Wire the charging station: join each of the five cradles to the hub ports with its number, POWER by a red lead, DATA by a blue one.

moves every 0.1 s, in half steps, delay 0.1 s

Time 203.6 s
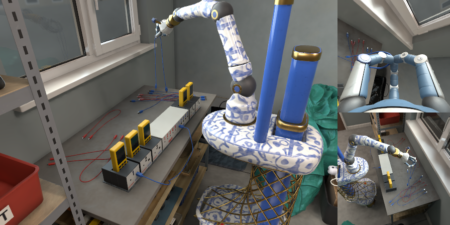C528 R482566644447550569553457573000t500492633i505503635m494505633e559528534

hold
hold
hold
hold
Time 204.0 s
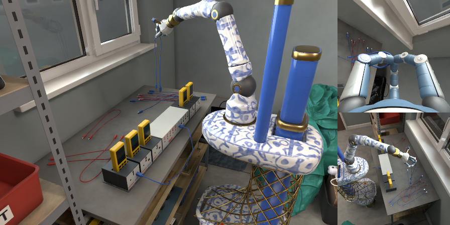C528 R482566644447550569553457573000t500492633i505503635m494505633e559528534

hold
hold
hold
hold
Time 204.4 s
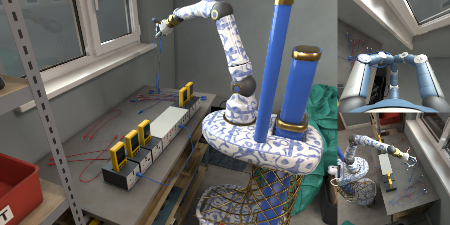C528 R482566644447550569553457573000t500492633i505503635m494505633e559528534

hold
hold
hold
hold
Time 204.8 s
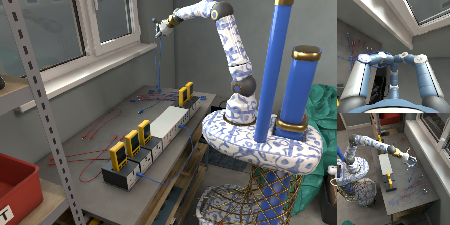C528 R482566644447550569553457573000t500492633i505503635m494505633e559528534

hold
hold
hold
hold
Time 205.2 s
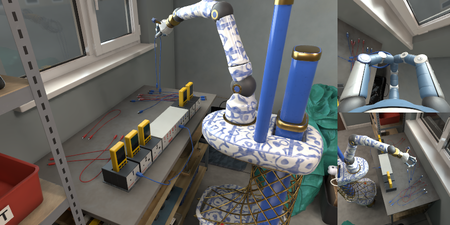C528 R482566644447550569553457573000t500492633i505503635m494505633e559528534

hold
hold
hold
hold
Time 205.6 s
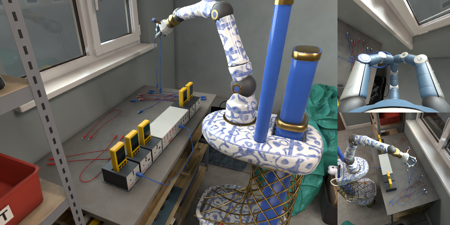C528 R482566644447550569553457573000t500492633i505503635m494505633e559528534

hold
hold
hold
hold
